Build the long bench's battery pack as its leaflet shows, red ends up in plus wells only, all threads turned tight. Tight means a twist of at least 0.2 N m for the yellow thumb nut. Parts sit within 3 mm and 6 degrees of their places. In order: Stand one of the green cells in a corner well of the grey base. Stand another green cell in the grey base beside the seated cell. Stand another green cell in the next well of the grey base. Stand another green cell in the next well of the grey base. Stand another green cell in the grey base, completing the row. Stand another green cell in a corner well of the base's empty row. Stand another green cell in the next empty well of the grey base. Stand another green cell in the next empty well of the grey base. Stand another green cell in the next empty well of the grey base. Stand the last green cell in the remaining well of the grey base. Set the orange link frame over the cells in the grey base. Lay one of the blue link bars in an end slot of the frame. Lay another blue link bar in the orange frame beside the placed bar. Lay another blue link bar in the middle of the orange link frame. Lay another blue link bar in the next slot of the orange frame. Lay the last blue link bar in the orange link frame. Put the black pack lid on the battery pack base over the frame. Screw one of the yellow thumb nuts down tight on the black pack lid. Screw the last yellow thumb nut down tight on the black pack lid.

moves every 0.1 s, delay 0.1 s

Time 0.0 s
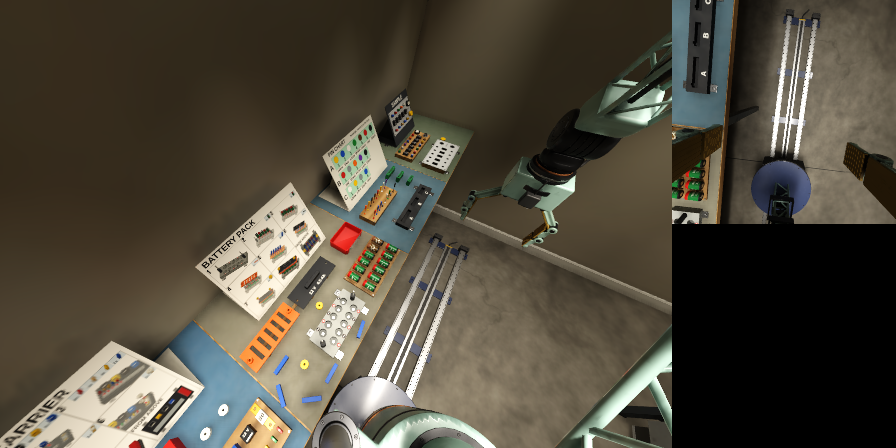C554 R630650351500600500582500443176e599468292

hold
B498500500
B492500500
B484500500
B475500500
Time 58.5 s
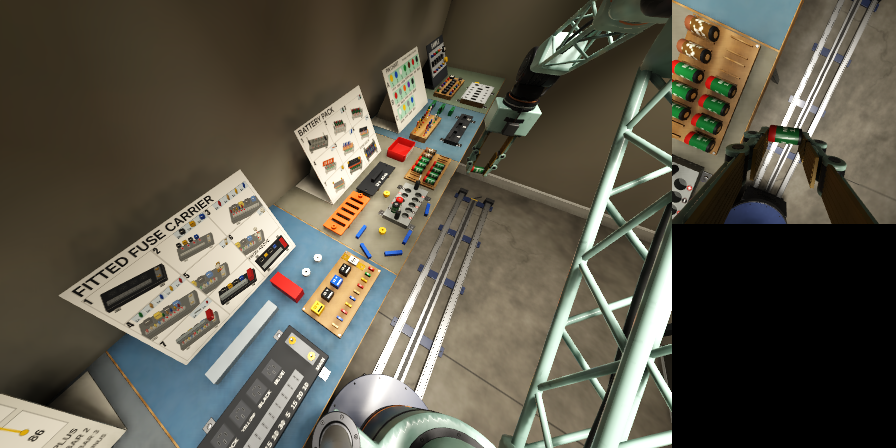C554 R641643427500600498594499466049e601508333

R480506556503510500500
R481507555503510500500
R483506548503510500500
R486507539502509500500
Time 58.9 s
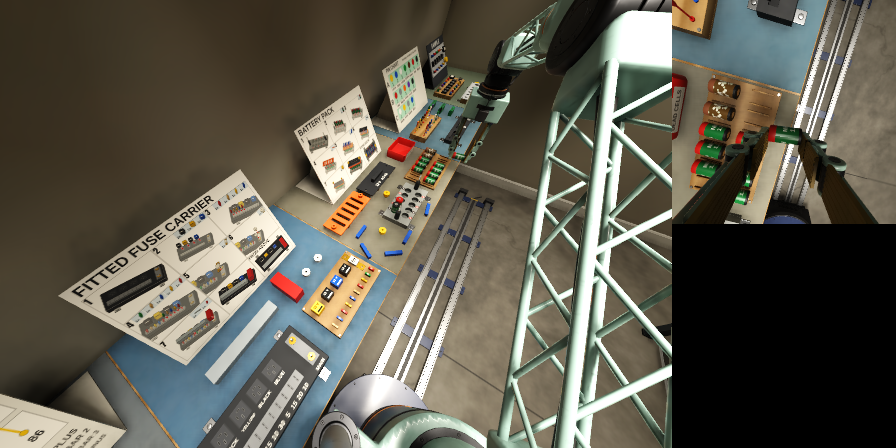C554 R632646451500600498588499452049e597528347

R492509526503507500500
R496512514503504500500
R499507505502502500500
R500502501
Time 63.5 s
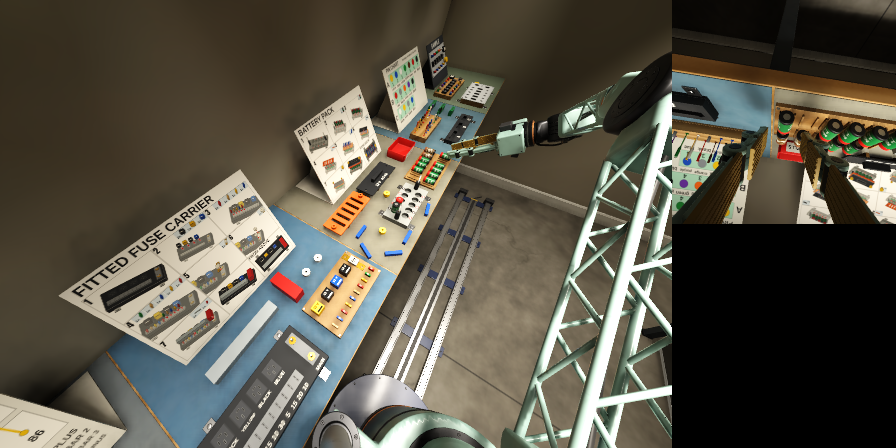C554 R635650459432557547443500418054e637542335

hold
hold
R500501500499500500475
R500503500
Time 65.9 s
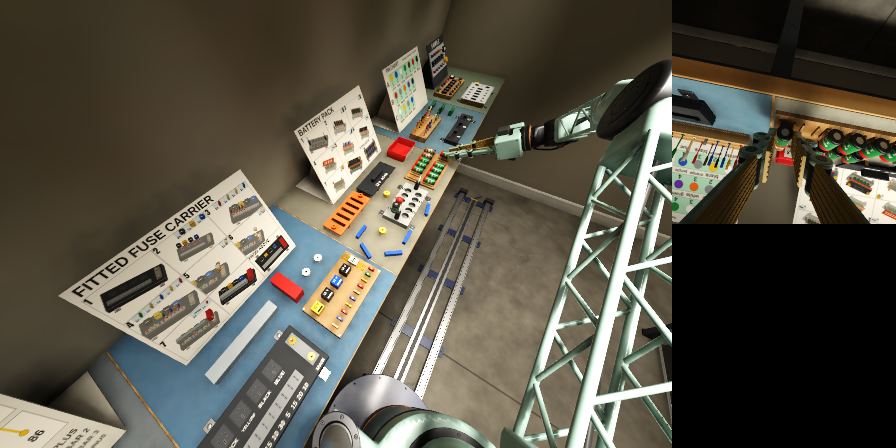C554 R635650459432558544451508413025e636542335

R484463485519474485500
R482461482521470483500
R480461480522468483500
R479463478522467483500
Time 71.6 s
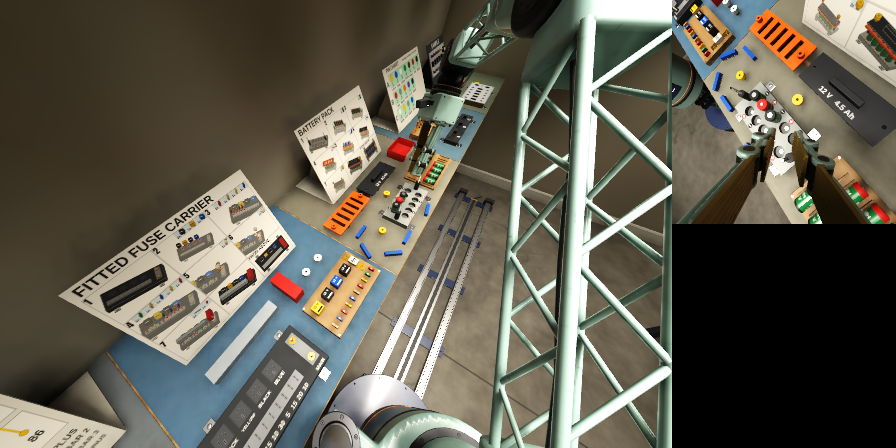C554 R579635417487590458494542591029e572517347

R513504540497509467500
R513506537501509466500
R511514534506511463500
R509522529509512462500
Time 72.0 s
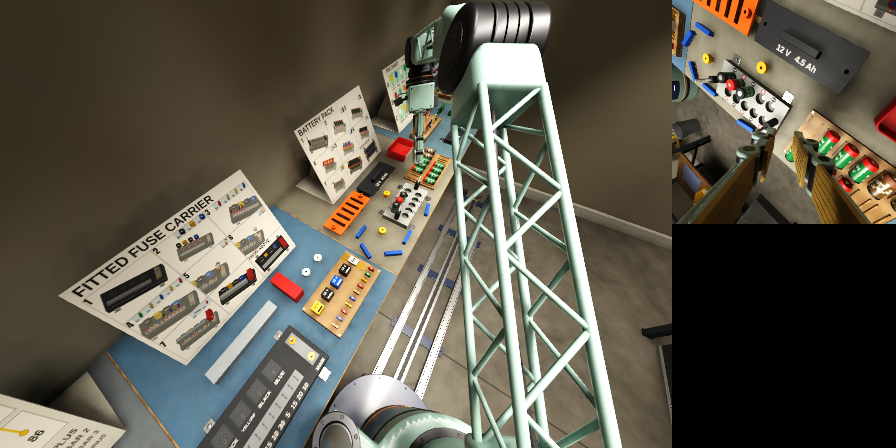C554 R585637433522586454529539587029e558539358

R506523523510510465500
R504522518509508471500
R502520511508505478500
R501517507506503485500
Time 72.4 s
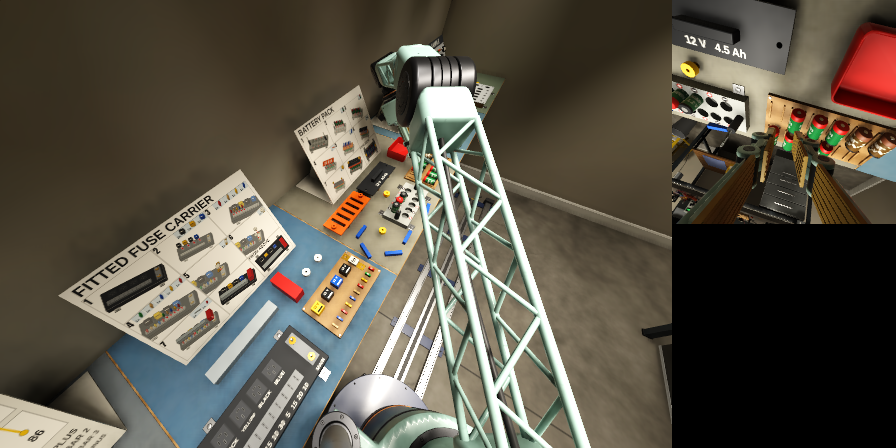C554 R587646442552575458555509583029e547555364

R500509502
R500504501
hold
hold
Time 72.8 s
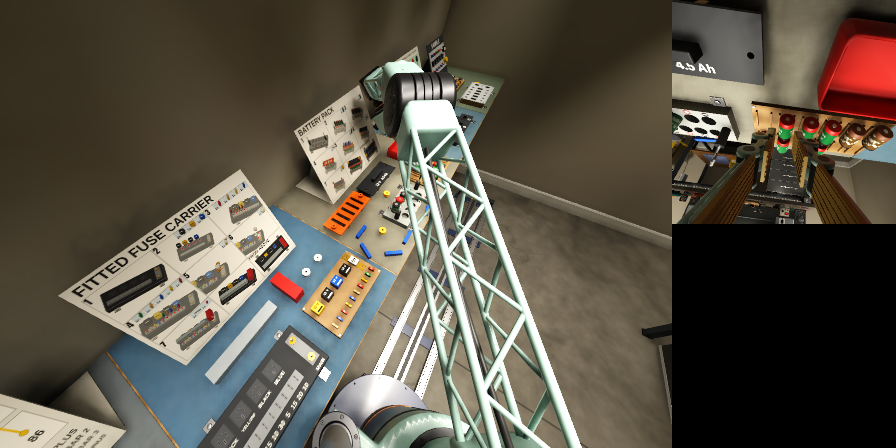C554 R587650444558571460557500582029e545557364

hold
hold
R500502500
R501504500500501500500
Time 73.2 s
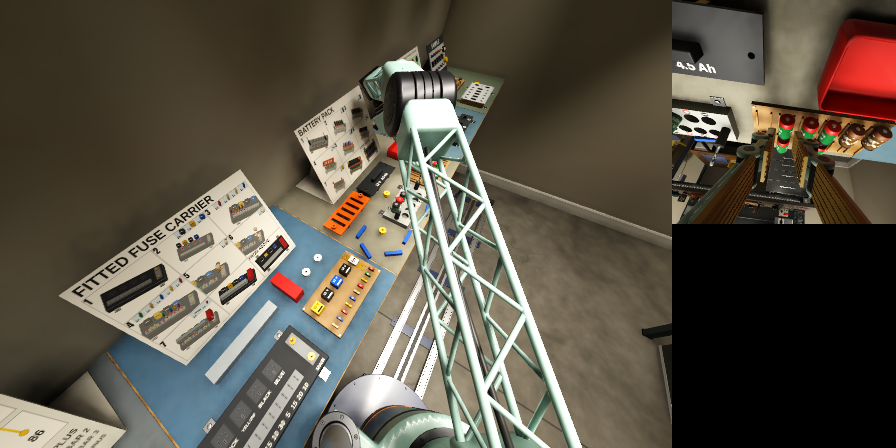C554 R587650444558571460556500583029e544556364

R501506500
R501506500
R501505500500501499500
R501505500
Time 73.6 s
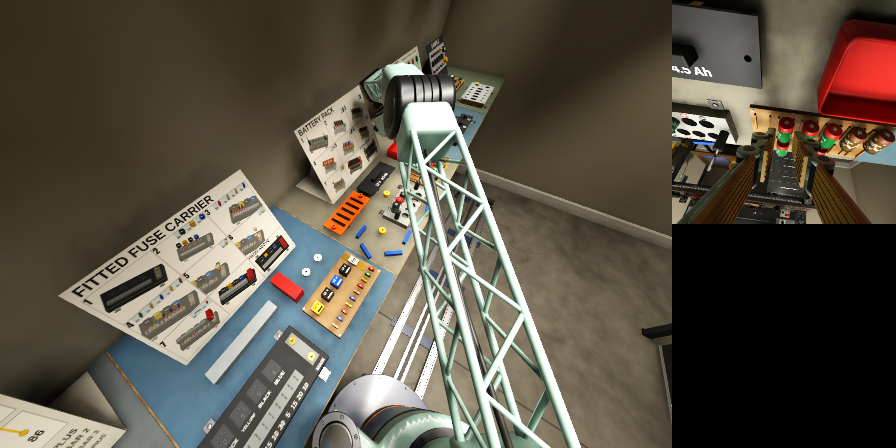C554 R588652444558571459557500582029e545559365

R500506500
R500505500
R500506500
R500506500
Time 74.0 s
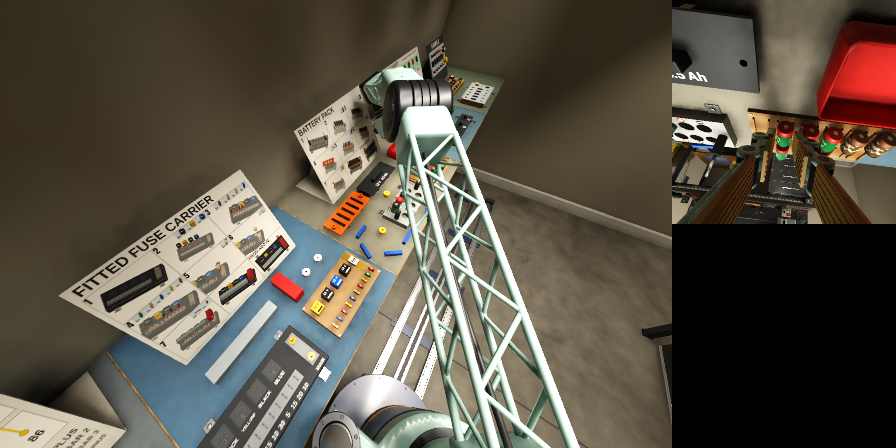C554 R588654444558570459558500581029e545561365

hold
hold
hold
hold
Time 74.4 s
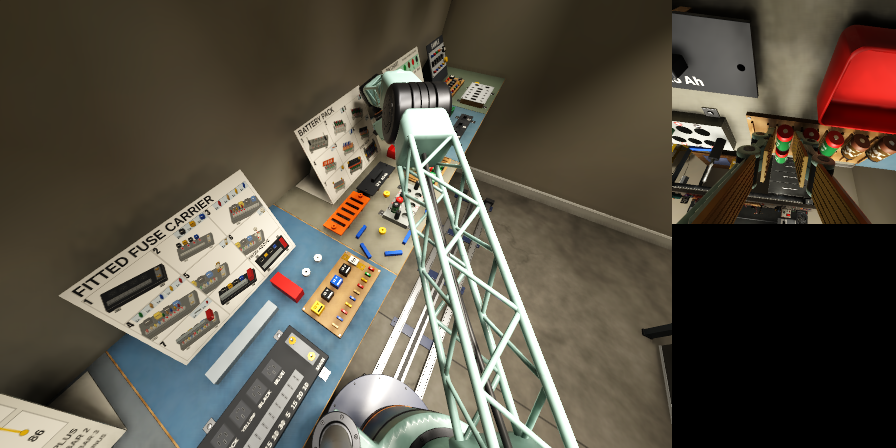C554 R588656444558570459558500581029e545562365

R500500500500500500488
hold
hold
hold
R500498500500500501500
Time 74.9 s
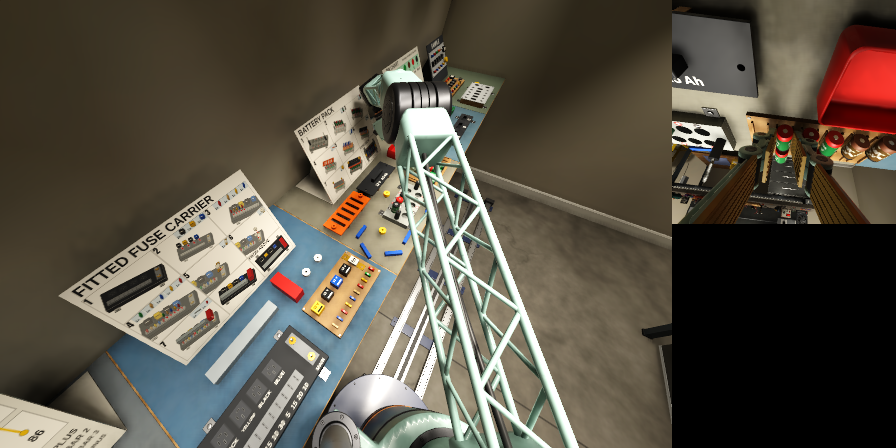C554 R588656444558570459558500581025e545562365

R500488500498499504500
R500475498496497508500
R499466494493495515500
R498460489489493522500
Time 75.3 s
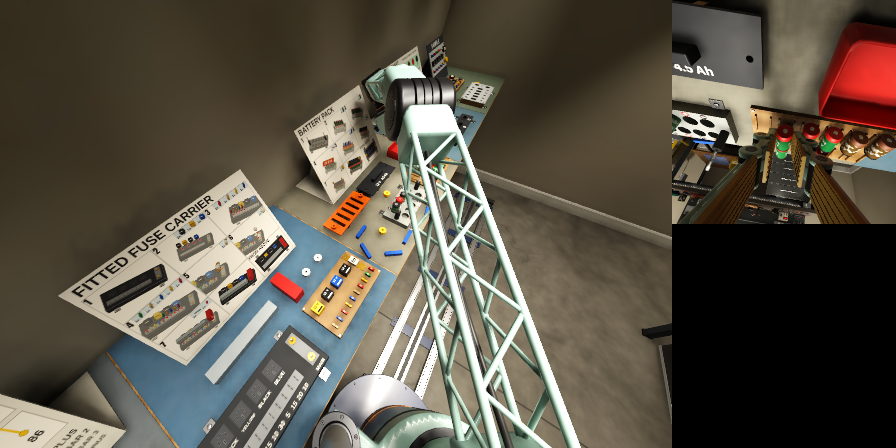C554 R588649443553573458554509583025e548555364

R497457484486491530500
R494458479484489535500
R492472472486488539500
R489487466489487541500
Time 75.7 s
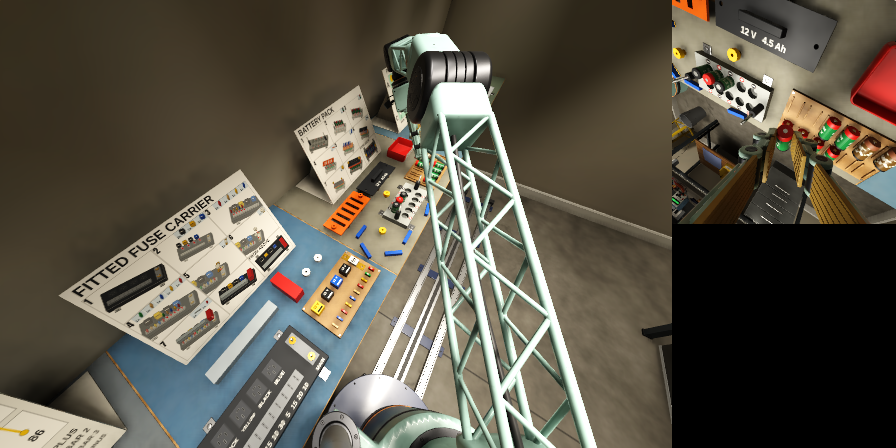C554 R585631436526583450527544586025e561544360

R488495463494488541500
R487498464499490540500
R489502465505491539500
R490507466509492538500
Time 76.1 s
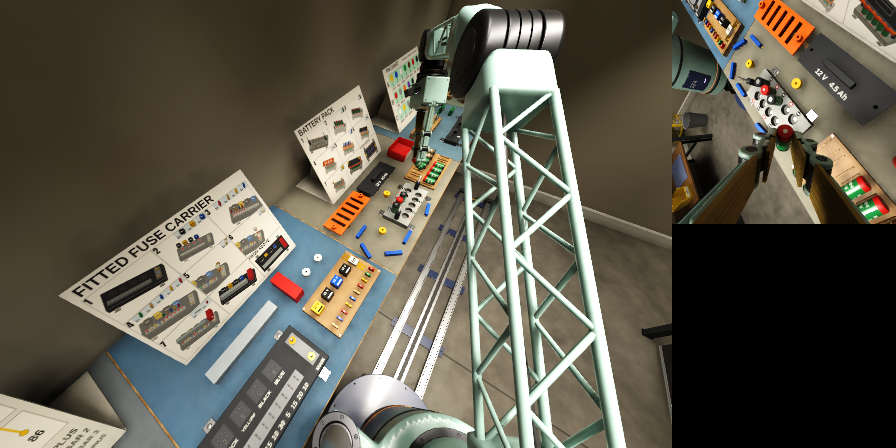C554 R580630420488583446480551583025e576526351

R492513469512493536500
R494520475514494533500
R497524481514495528500
R499526486511497521500
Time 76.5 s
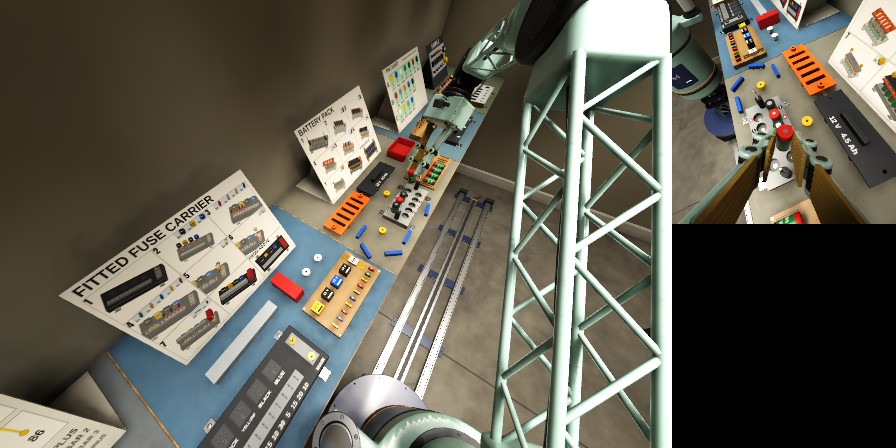C554 R576637407452577457451518586025e591517343

R500525492507498513500
R500523497504499506500
R500515499502499502500
R500506499
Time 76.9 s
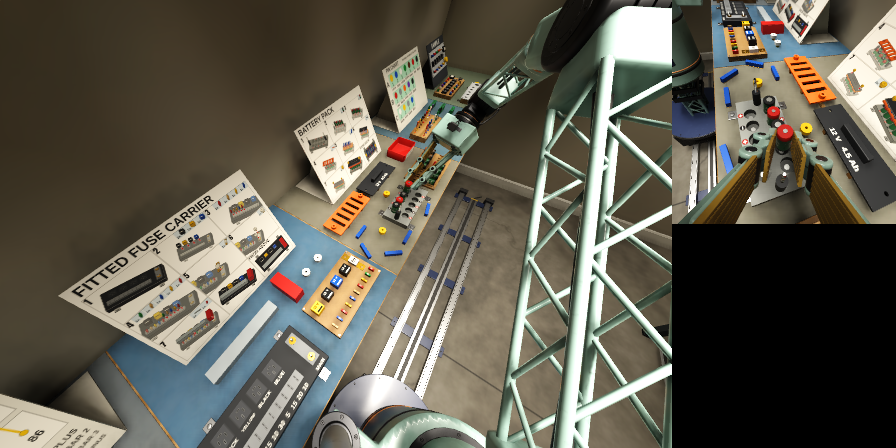C554 R576647404440571463447500585025e597521343

hold
hold
hold
R500502501
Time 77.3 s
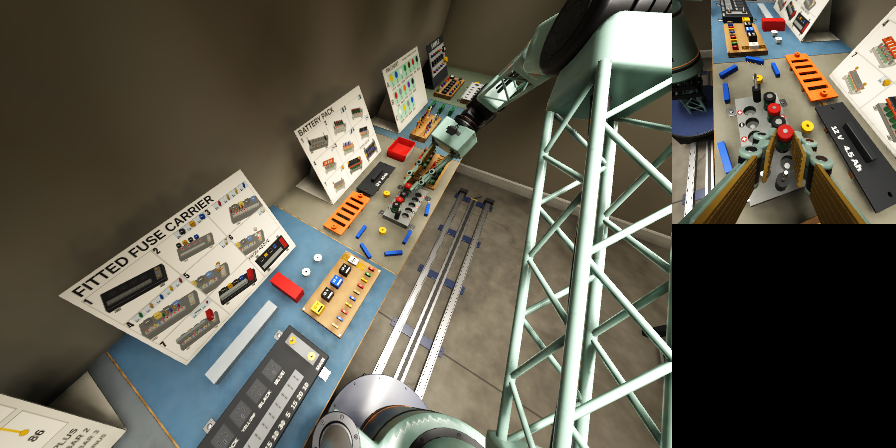C554 R576648404440571463447500585025e597520343

R500504501
R500505500499500500500
R500505500
R500506500
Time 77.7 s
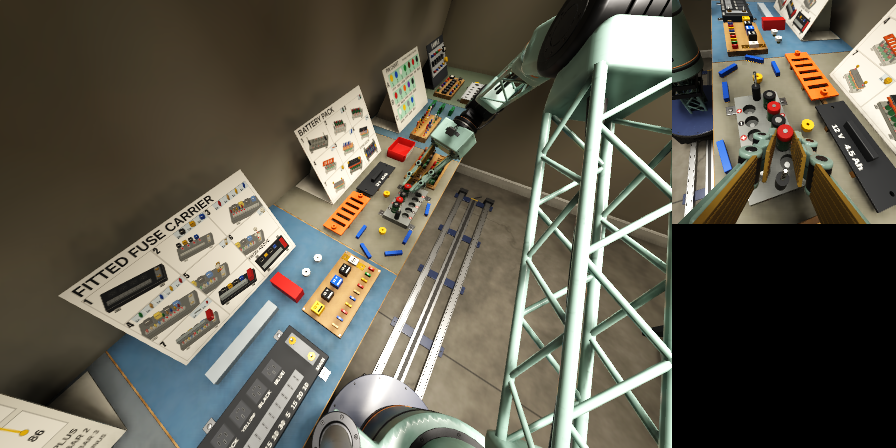C554 R576649404440571462447501585025e597522344

R500506500
R500506500
R500505500
R500503500
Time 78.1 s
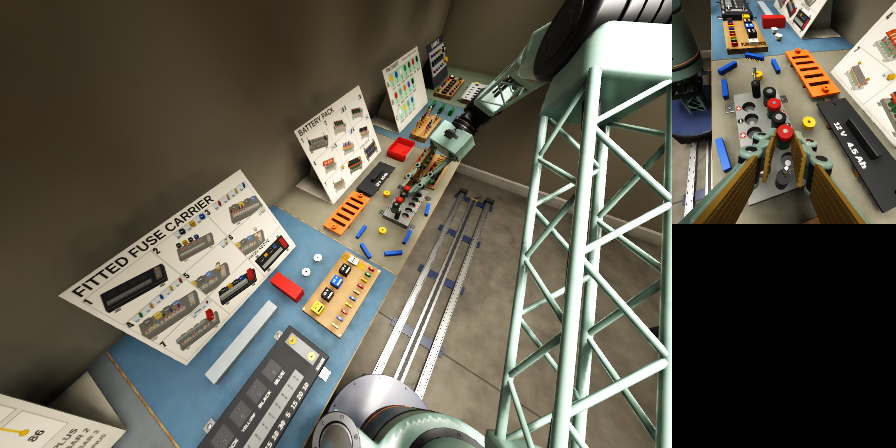C554 R576652405440571462447501585025e597524345

hold
hold
R500500500500500500510
R500500500500500500505
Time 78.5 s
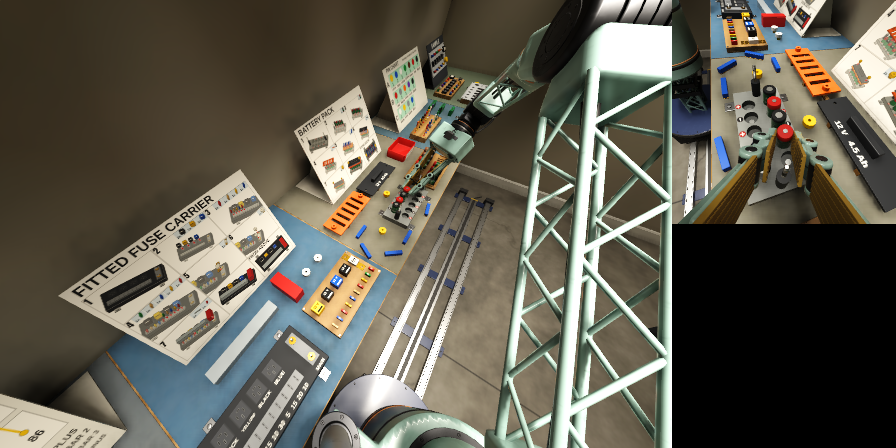C554 R576652405440571462447501585025e597524345

hold
hold
hold
hold
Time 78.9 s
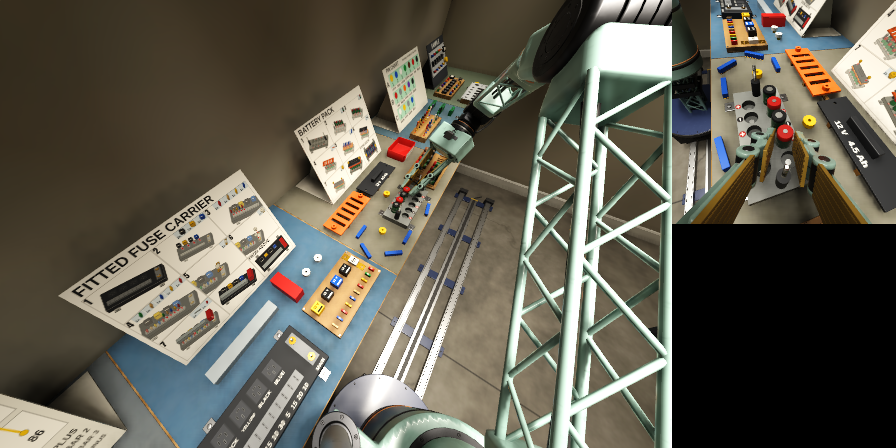C554 R576652405440571462447501585030e597524345

R500496500499501500500
R501486500497505498500
R502475500495510497500
R504469501491517496500
